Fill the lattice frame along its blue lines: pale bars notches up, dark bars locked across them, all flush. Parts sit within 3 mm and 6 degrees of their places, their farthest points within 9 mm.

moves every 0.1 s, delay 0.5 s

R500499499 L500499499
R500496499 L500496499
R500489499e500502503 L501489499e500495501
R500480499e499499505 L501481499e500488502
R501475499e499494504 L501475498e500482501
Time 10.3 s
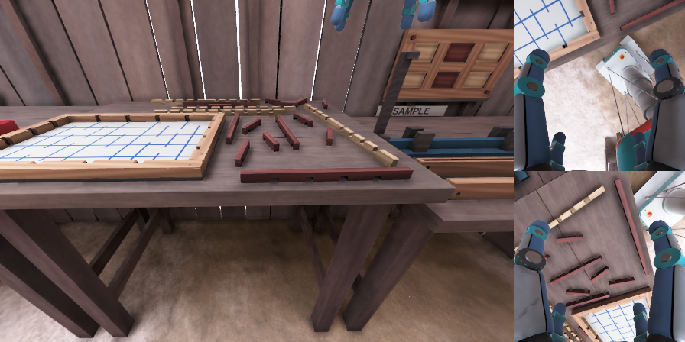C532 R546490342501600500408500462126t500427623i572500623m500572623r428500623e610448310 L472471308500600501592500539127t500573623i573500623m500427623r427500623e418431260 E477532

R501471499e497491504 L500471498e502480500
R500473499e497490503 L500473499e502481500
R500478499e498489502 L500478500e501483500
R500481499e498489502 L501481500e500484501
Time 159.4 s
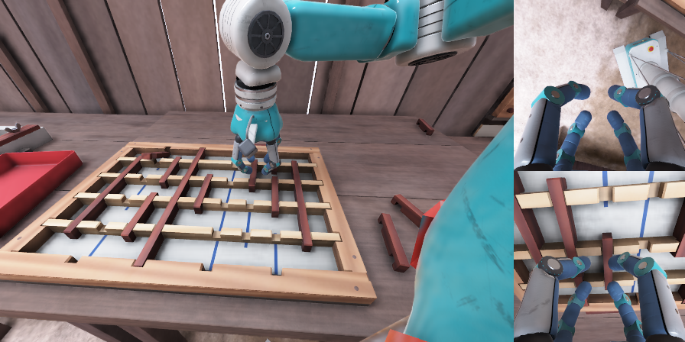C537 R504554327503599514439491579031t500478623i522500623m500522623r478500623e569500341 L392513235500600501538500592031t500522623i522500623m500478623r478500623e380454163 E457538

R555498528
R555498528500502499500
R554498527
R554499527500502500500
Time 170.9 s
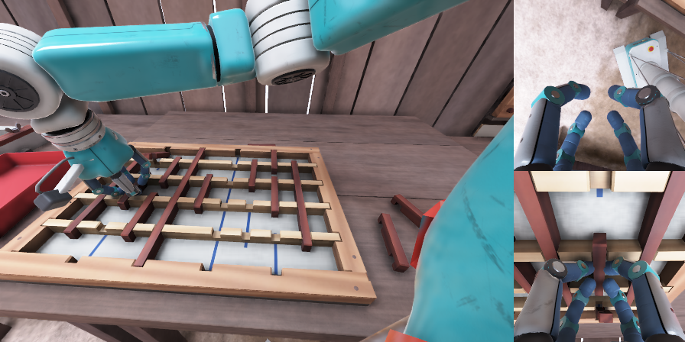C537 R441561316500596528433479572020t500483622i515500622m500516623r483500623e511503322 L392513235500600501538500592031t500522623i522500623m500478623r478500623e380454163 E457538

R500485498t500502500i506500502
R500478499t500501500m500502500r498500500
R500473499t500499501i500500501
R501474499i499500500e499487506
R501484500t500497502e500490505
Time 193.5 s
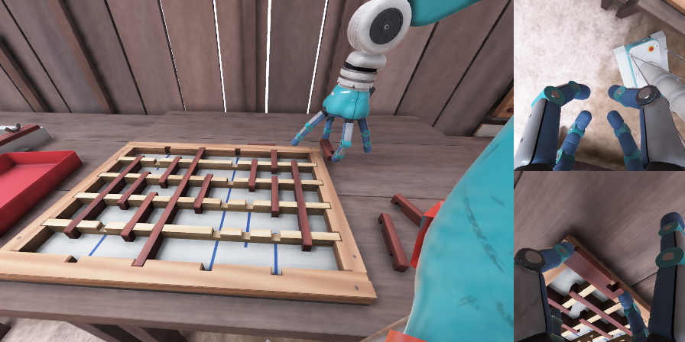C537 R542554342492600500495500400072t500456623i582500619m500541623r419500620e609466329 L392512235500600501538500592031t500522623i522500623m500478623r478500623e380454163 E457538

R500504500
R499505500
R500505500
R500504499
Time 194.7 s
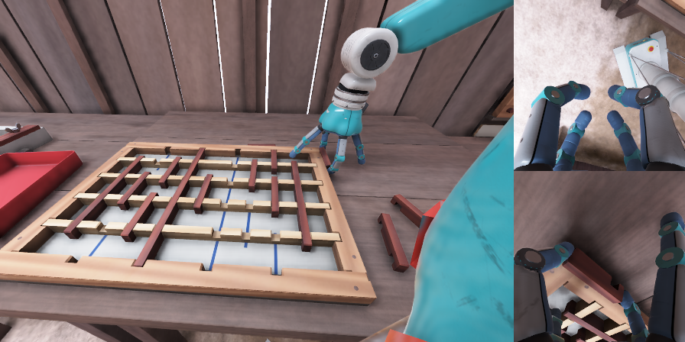C537 R542563342492600500495500400072t500456623i582500619m500541623r419500620e608472330 L392513235500600501538500592031t500522623i522500623m500478623r478500623e380454163 E457538

R516496498
R526493498
R536495498
R542497497
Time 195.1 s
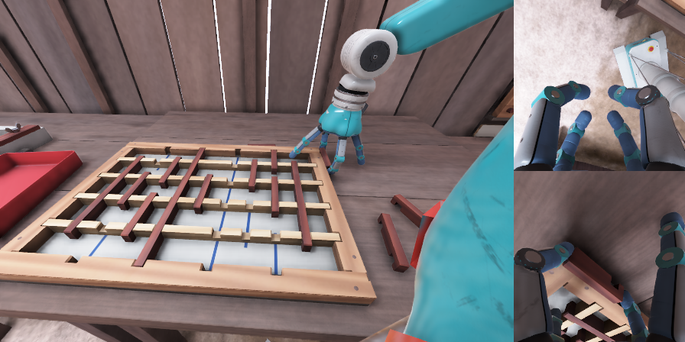C537 R542563342492600500495500400072t500456623i582500619m500541623r419500620e608472330 L392513235500600501538500592031t500522623i522500623m500478623r478500623e380454163 E457538

R542499497
R536501498
R524504499
R512506500
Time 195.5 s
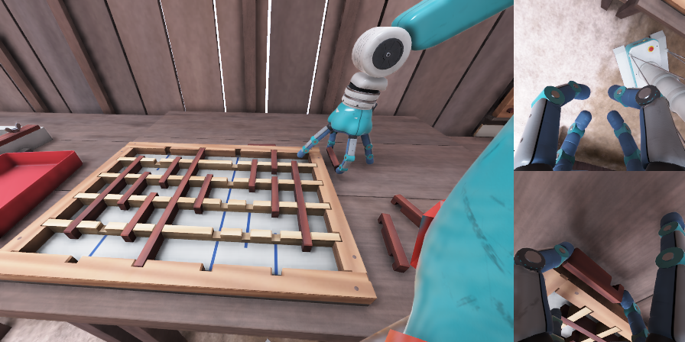C537 R548562342492600500495500400072t500456623i582500619m500541623r419500620e610466328 L392513235500600501538500592031t500522623i522500623m500478623r478500623e380454163 E457538

R505506500
R502505499
R502503499
R502503499
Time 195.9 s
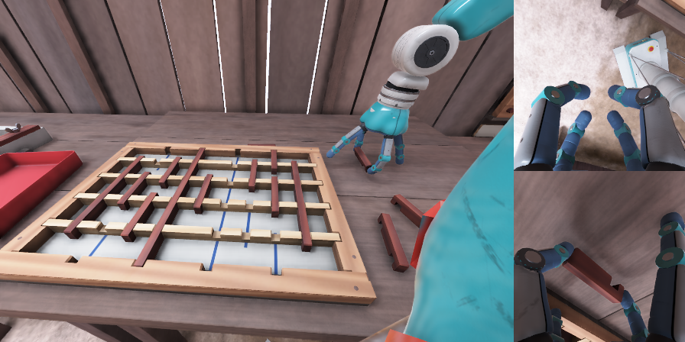C537 R567563341492600500495500400072t500456623i582500619m500541623r419500620e613452323 L392513235500600501538500592031t500522623i522500623m500478623r478500623e380454163 E457538

R502502500
R502501500
hold
hold
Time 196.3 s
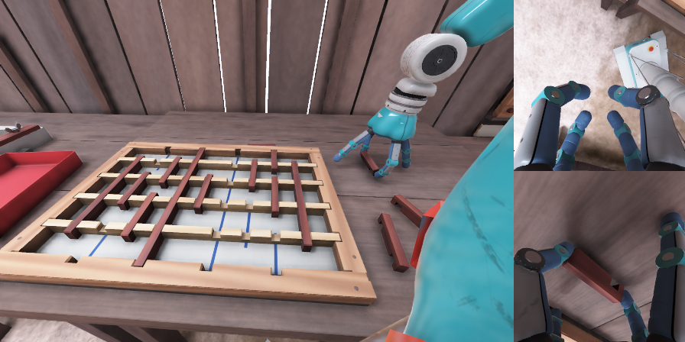C537 R569565341492600500495500400072t500456623i582500619m500541623r419500620e613454323 L392513235500600501538500592031t500522623i522500623m500478623r478500623e380454163 E457538

hold
Rt500503500m500495499
Rt500499500m500499500
Rt500499500m500502500
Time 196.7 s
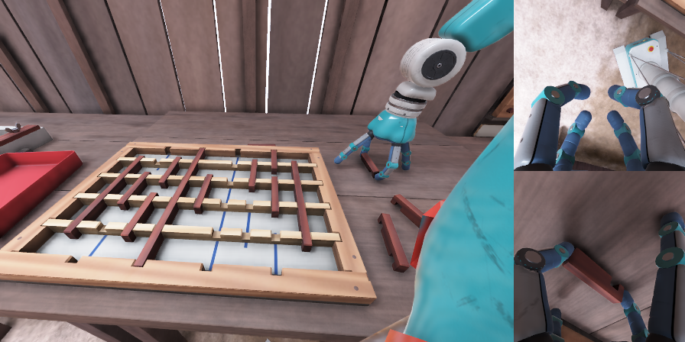C537 R569567341492600500495500400072t500456623i582500619m500541623r419500620e614454323 L392513235500600501538500592031t500522623i522500623m500478623r478500623e380454163 E457538

Rt500497500m500503500
Rt500497500m500504500
Rt500493500i504500497m500508500r496500497
Rt500496500i508500494r491500494
Ri509500494r490500493
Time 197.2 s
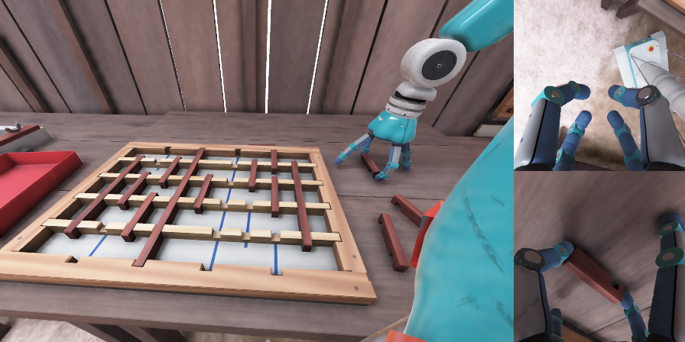C537 R569567341492600500495499400074t500454623i582500619m500542623r419500620e614454323 L392513235500600501538500592031t500522623i522500623m500478623r478500623e380454163 E457538

Ri510500493r489500492
Ri507500494r492500494
Ri504500496
Ri503500498
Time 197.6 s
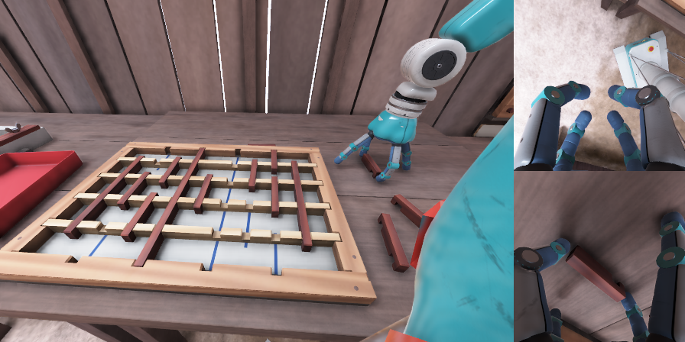C537 R569567341492600500495500400087t500449623i585500617m500549623r416500618e614454323 L392513235500600501538500592031t500522623i522500623m500478623r478500623e380454163 E457538

Rr499500499
hold
hold
R501495499r498500498
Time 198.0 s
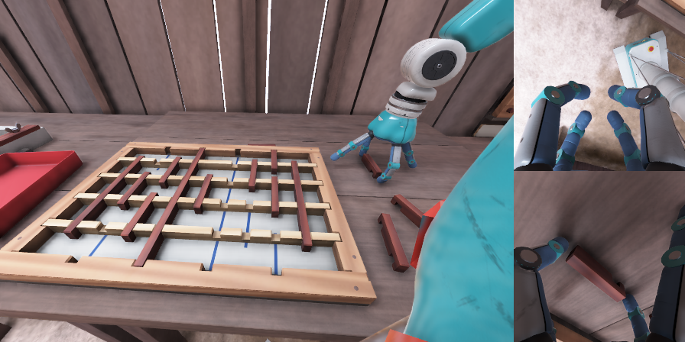C537 R569567341492600500495500400089t500449623i594500611m500551623r406500610e614454323 L392513235500600501538500592031t500522623i522500623m500478623r478500623e380454163 E457538

R501490499r498500498
R500485500
R500481500
R500479500
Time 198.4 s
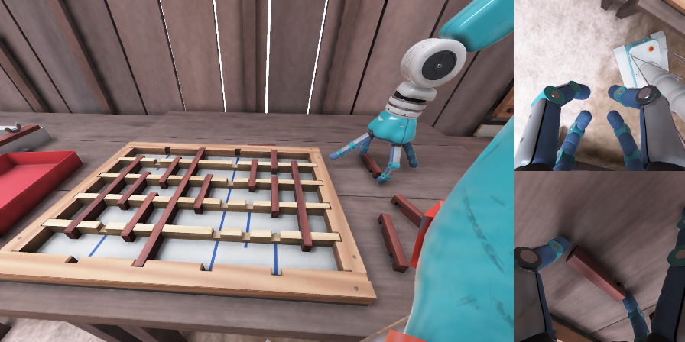C537 R569567341492600500495500400089t500449623i596500609m500551623r405500610e614454323 L392513235500600501538500592031t500522623i522500623m500478623r478500623e380454163 E457538

R500480499
R500488499
R500495500
hold
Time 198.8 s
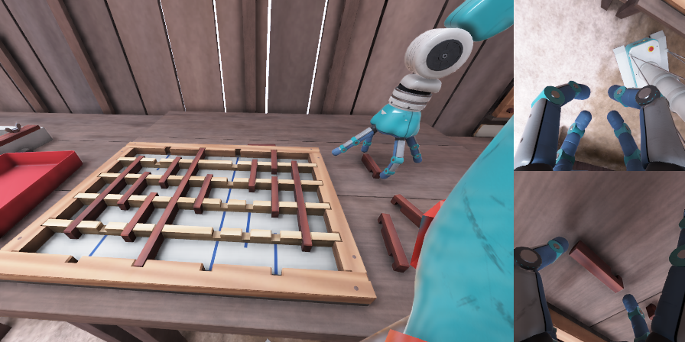C537 R569562341492600500495500400089t500449623i596500608m500551623r405500610e613451322 L392513235500600501538500592031t500522623i522500623m500478623r478500623e380454163 E457538

R501499500
Rm500501500
Rt500496501i497500503m500504501r501500501
Rt500489502i490500508m500511501r508500506
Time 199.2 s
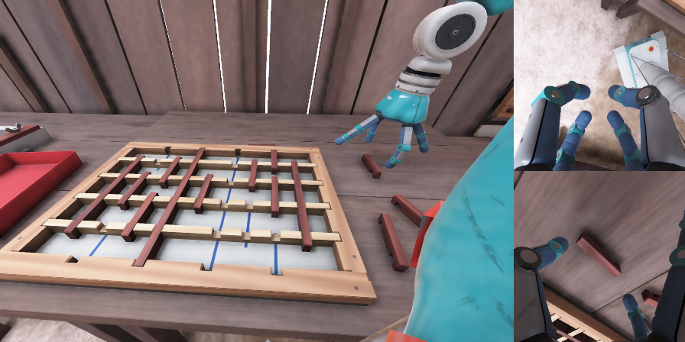C537 R569556341492600500495500400089t500449623i596500608m500551623r405500610e612444320 L392513235500600501538500592031t500522623i522500623m500478623r478500623e380454163 E457538

Rt500483501i482500513m500517501r517500511
Rt500485499i479500512m500517499r520500511
Rt500492499r515500508
Rt500494499
Ri497500501
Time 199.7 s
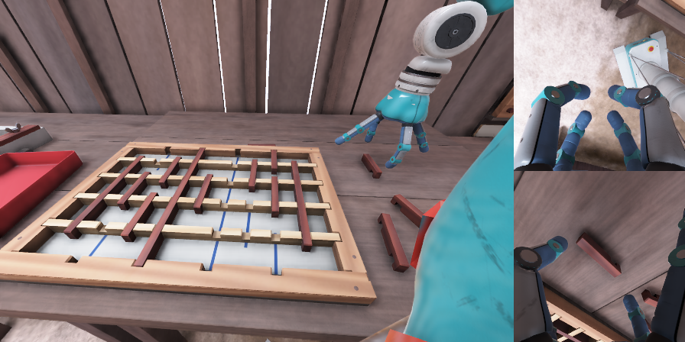C537 R569556341492600500495500400094t500447624i595500609m500553624r406500611e612444320 L392513235500600501538500592031t500522623i522500623m500478623r478500623e380454163 E457538

Rm500501500
R500498500501501500500t500505500i495500500m500496500r505500500
R500494500500504500500t500512500i487500500m500488500r512500500
R500490500500509500500i488500500
